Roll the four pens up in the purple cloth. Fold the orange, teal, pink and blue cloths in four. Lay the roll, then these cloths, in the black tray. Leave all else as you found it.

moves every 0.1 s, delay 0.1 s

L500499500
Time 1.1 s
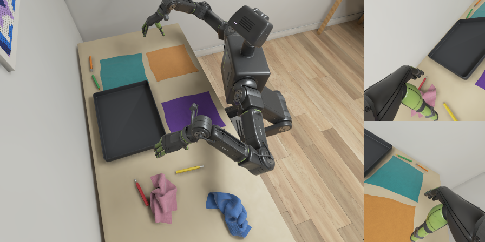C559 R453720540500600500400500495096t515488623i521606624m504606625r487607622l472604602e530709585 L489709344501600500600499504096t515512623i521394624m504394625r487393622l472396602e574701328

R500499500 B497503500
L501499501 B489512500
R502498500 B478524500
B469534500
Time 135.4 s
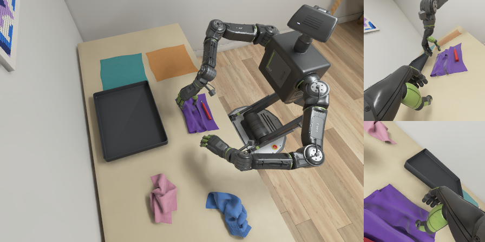C559 R506746425500600500407500464050t515515624i521579625m504581625r488580622l472582609e543690511 L534748368471591530564542436032t515476625i521430626m504430625r487429622l472427609e635720342

R506499502t500503500m500499500
R512500503t500501500m500499500
R520500504500501500500t500504500i500495500m500495500r500495500l500496500
R527502505t500504500r500495500l500495500
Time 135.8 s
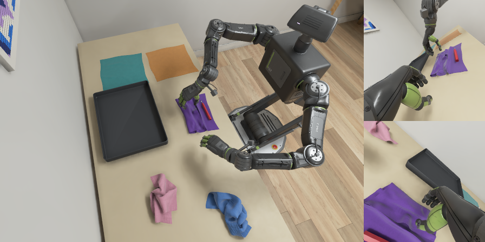C559 R511746426500600500406500465046t515517624i521577625m504579625r488577622l473579609e543689512 L534748369471591530564542436032t515476625i521430626m504430625r487429622l472427609e635720342

R531504505500501500500i500495500m500495500r500495500l500495500e501495502
R531506505t500504500i500495500m500495500r500495500l500495500e501496500
R530509504t500504500i500495500m500495500r500495500l500495500e500500499
R528512504t500504500i500495500m500495500r500496500l500496500e499504499
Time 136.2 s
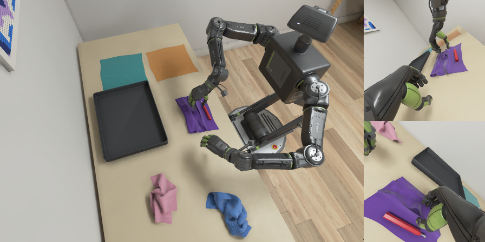C559 R523748427499600500406499466035t515521624i521571625m504573625r488571622l473573609e543688513 L534748368471591530564542436032t515476625i521430626m504430625r487429622l472427609e635720342

R523513503t500504500m500496500e499505498
R517512503m500499500e500504495
R509507502t500501500m500499500l500499500
R504502501t500502500i500499500m500499500
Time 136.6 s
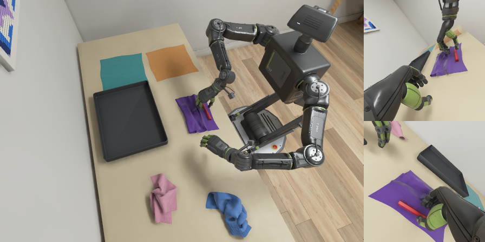C559 R531754428500600500406500466027t515526624i521567625m504569625r488568622l473570609e543690512 L534748368471591530564542436032t515476625i521430626m504430625r487429622l472427609e635720342

Rt500501500i501500500
Ri500501500
Ri500501500
R500500501
R500502501
R501505501
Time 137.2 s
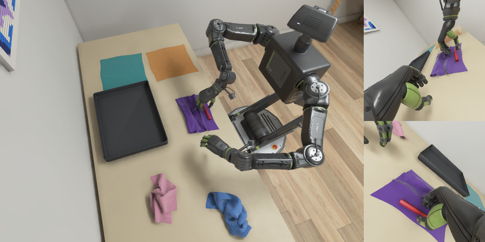C559 R532755428500600500406500466026t515526624i521568625m504567625r488568622l473570609e543690512 L534748369471591530564542436032t515476625i521430626m504430625r487429622l472427609e635720342

R502507501499500501500
R502508501499499501500
R501509501
R501507501500499501500
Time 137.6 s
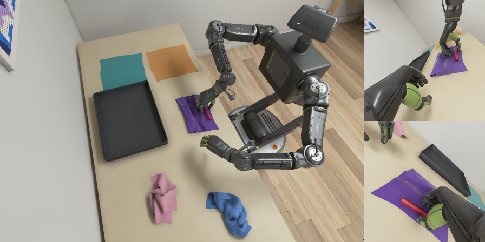C559 R532758428499600500406499465026t515526624i521568625m504567625r488568622l473570609e543692512 L534748368471591530564542436032t515476625i521430626m504430625r487429622l472427609e635720342

R501505500
R501503501
hold
hold
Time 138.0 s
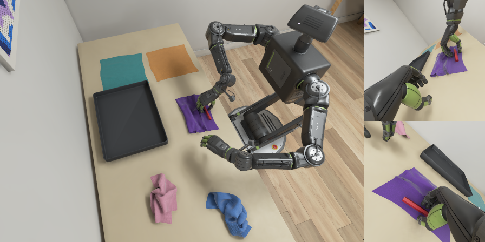C559 R532760427498600499407498464026t515527624i521568625m504567625r488568622l473570609e542693512 L534748369470591530564542436032t515476625i521430626m504430625r487429622l472427609e635720342

R502502502
R503501503 L500499501
R506501503t501499500
R508501504
R509501505t500497501
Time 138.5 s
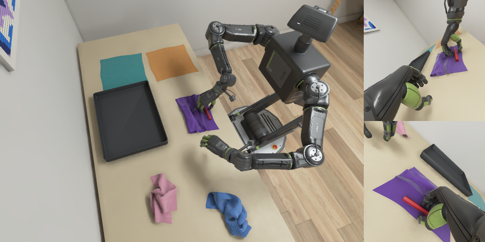C559 R533760428498600500407498464024t515528624i521568625m504567625r488568622l473570609e542693512 L534748368471591530564542436032t515476625i521430626m504430625r487429622l472427609e635720342

R509500505t500496501
R509500505
R509500504
R506499503t500496501
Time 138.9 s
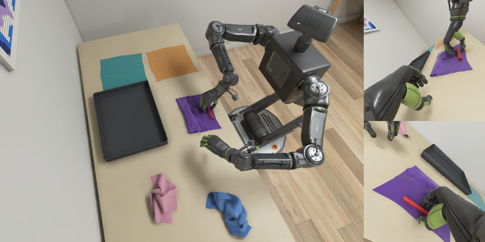C559 R537760429498600500407498464025t515527624i521568625m504567625r488568622l473570609e542693512 L534748368470591530564542436032t515476625i521430626m504430625r487429622l472427609e635720342

R504498502
hold
hold
Rt499499500
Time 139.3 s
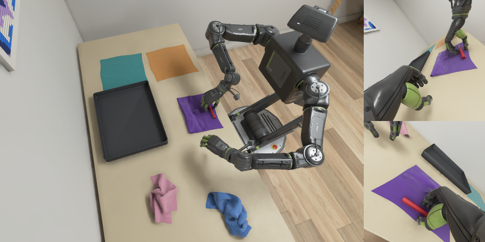C559 R538760430498600500407498464028t515525625i521568625m504567625r488568622l473570609e542693512 L534748368471591530564542436032t515476625i521430626m504430625r487429622l472427609e635720342

hold
Rt499500499
Rt500507499i500495500m500495500r500495500l500495500
hold
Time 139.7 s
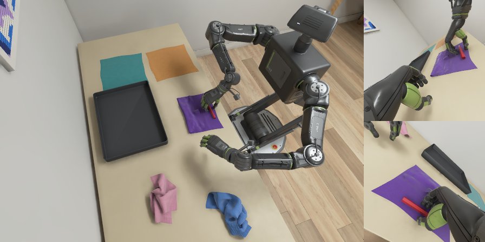C559 R538759430498600500407498464029t515524625i521568625m504567625r488568622l473570609e542693512 L534748368471591530564542436032t515476625i521430626m504430625r487429622l472427609e635720342

Ri500495500m500495500r500495500l500495500
Rt500504500i500495500m500495500r500495500l500495500
Rt500503500i500495500m500495500r500495500l500495500
Rt500503500i500495500m500495500r500495500l500495500
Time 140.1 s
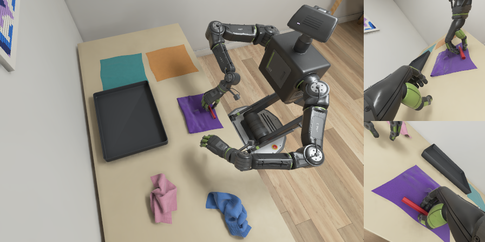C559 R538759430498600500407498464016t515531624i521562625m504562625r488562622l473564609e542693512 L534748368471591530564542436032t515476625i521430626m504430625r487429622l472427609e635720342

Rt500499500i500495500r500495500l500495500
Rt500503499i500499499m500499499r500495500l500495500
R500499501t501508498i500497499m500499499
Rt501512497i500497498
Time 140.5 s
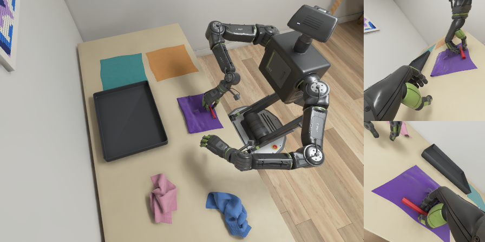C559 R538759430498600500407498464012t515531624i521558625m504558625r487556622l473557609e542693512 L534748368471591530564542436032t515476625i521430626m504430625r487429622l472427609e635720342

Rm500498499r500498499
Ri499494498m500497499l500499500
hold
hold
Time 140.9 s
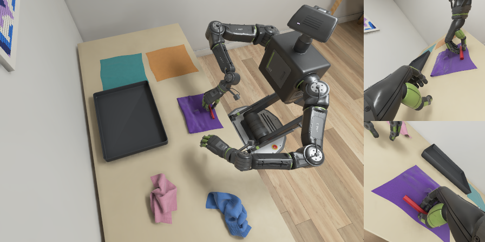C559 R538759430498600500407498464010t516533624i521559625m504558625r487555622l473555609e542693512 L534748368471591530564542436032t515476625i521430626m504430625r487429622l472427609e635720342

hold
hold
R501497501
R501495501
R500492501e501493500
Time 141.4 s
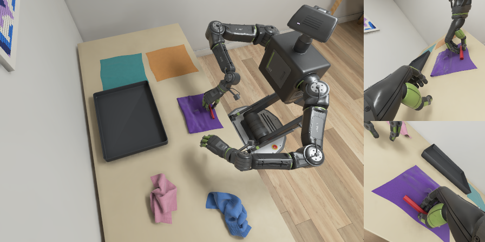C559 R538759430498600500407498464010t516533624i521559625m504558625r487555622l473555609e542692512 L534748368471591530564542436032t515476625i521430626m504430625r487429622l472427609e635720342

R500490501
R501490501
R501490501t499510497
R500491502
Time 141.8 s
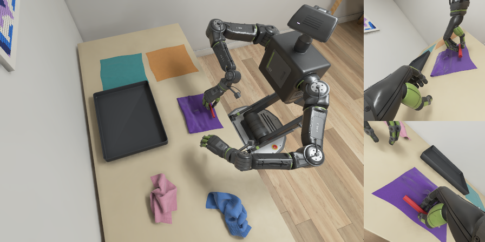C559 R538755430498600500407498464010t516533624i521559625m504558625r487555622l473555609e543690513 L534748368470591530564542436032t515476625i521430626m504430625r487429622l472427609e635720342

R500494502
hold
R501498501
hold
hold
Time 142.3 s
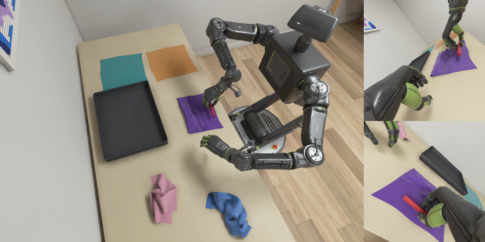C559 R538753430498600500407498465010t515533624i521559625m504558625r487555622l473555609e543689513 L534748368471591530564542436032t515476625i521430626m504430625r487429622l472427609e635720342

R498497508500499500500 L499498506498502499500t500501500m500499500r500499500l500499500
R494494516500498500500 L497497512497504498500t500502500i500498500m500498500r500498500l500498500
R490491525500496500500 L495495520495506496500
R488490531500495499500t498509497e502494537 L494495525494508495500t500503500i500497500m500497500r500497500l500497500
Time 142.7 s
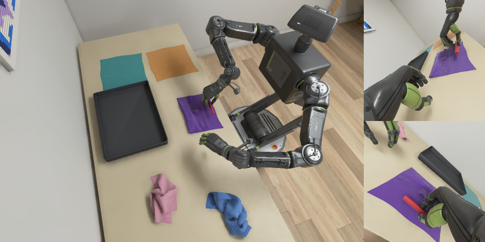C559 R537752434498600500407499462010t515533624i521559625m504558625r487555622l473555609e543688517 L533748371474592529562539432034t515477625i521429626m504429625r487428622l472426609e633719342

R487489534500495499500e504494542 L492496530494509495500
R488490534500495499500e505499542 L492497532493509495500t500502500i500498500m500498500
R488492533500496499500e507500539 L491497534493508495500
R488495531500496500500e508502536 L491498537493508495500
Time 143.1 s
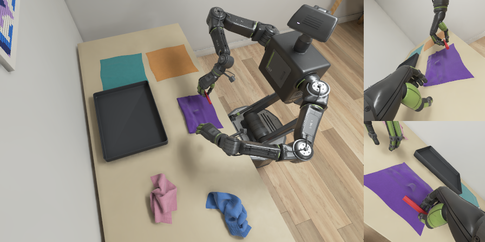C559 R531748449500600500410500456010t515533624i521559625m504558625r487555622l473555609e545687535 L530747384484596522555527421039t515480625i521426626m504426625r487426622l472424609e623716346

R490497528500497500500e509502532 L491500538493508495500
R491498525500497500500 L491500538493507496500
R492499522500497500500 L491502538494506496500
R493499520500497500500 L491503538494506497500
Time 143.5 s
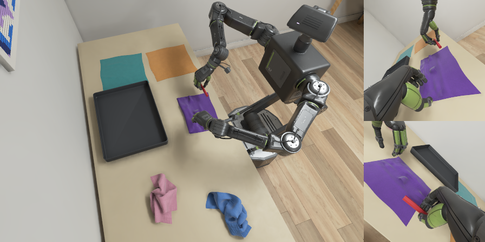C559 R526747460500600500413500451010t515533624i521559625m504558625r487555622l473555609e549688549 L526748400493599513547514413039t515480625i521426626m504426625r487425622l472424609e611713352

R494499518500498500500 L491504537495505497500
R494499516500498500500 L492506536495505497500e476495522
R495499513 L492507537495504498500e478494522
R496499511500499500500 L492507535496504499500e480496522
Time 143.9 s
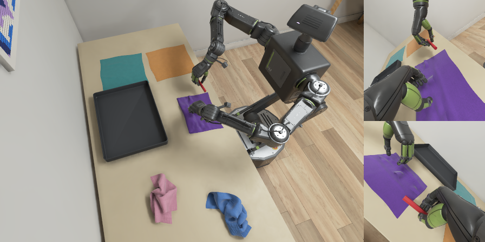C559 R523747468500600500415500448010t515533624i521559625m504558625r487555622l473555609e552689558 L522750416499600505540505409039t515480625i521426626m504426625r487425622l472424609e600711362

R498499507 L494506528497503499500
R499498504 L496503520498501500500
L499502510
hold
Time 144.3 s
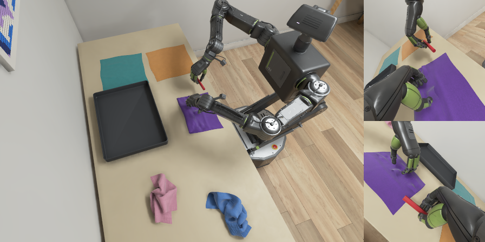C559 R522747471500600500415500448010t515533624i521559625m504558625r487555622l473555609e554690561 L520753427500600500537500407039t515480625i521426626m504426625r487425622l472424609e593710370

L501499500500500500500
R501499499
hold
hold
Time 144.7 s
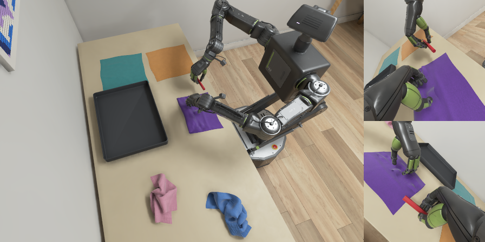C559 R522747471500600500415500448010t515533624i521559625m504558625r487555622l473555609e554690561 L520753427500600500537500407039t515480625i521426626m504426625r487425622l472424609e593710370

hold
R501499499 L502499498
R502499498
hold
hold
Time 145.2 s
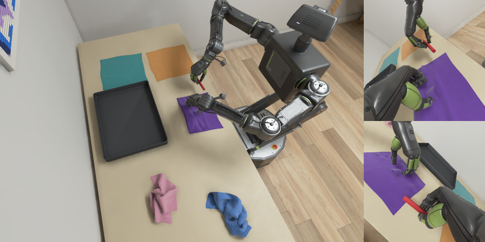C559 R522747471500600500415500447010t515533624i521559625m504558625r487555622l473555609e554690561 L520753426500600500537500407039t515480625i521426626m504426625r487425622l472424609e593710370

hold
L501501499
L502503498
L503506498
L503508498501500501500
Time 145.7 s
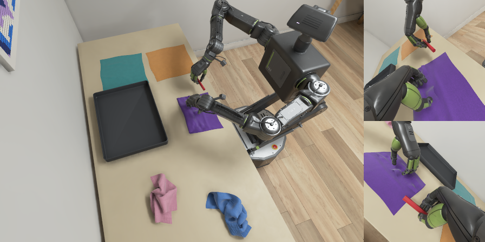C559 R522747471500600500415500447010t515533624i521559625m504558625r487555622l473555609e554690561 L520754426500600500537500407039t515480625i521426626m504426625r487425622l472424609e593710370

L503509498
L503508497
L502507498
L502505499501500500500
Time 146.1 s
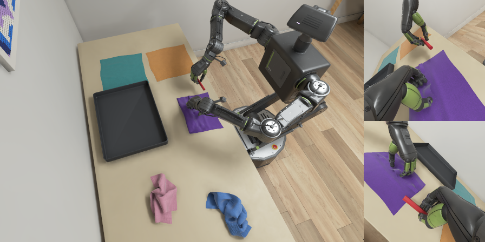C559 R522747471500600500415500448010t515533624i521559625m504558625r487555622l473555609e554690561 L521758425499600501537501407039t515480625i521426626m504426625r487425622l472424609e595713369

L502502499
hold
hold
hold
